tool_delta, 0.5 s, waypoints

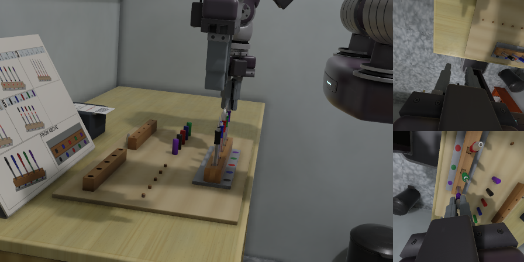R 100 233 1173, -1 100 0, -96 -1 -29, 10. L 41 113 755, 0 100 0, 17 0 99, 34. Base. Camera 369, 2 25 97, 100 -9 0

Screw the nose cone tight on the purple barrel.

R500500500500500628490 L500500500 B500500500
